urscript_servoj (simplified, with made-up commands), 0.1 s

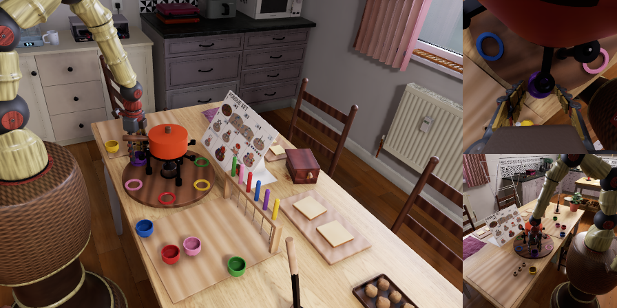R joints 0 10 44 106 0 19 65, 458 0 72, 0 0 -100, -90 -43 0, 67. Torso joints 249. Base. Camera -231 -1028 927, 65 50 -57, 65 -75 7
servoj([0.0021, 0.1753, 0.7737, 1.8483, 0.0004, 0.3401, 1.1269])
rq_move(125)
set_torso([0.249])
set_base([0.000, 0.000, 0.0000])

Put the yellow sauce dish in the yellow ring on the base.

servoj([-0.0391, 0.1208, 0.7369, 1.8767, 0.0556, 0.4169, 1.1175])
set_base([0.000, 0.000, 0.0003])
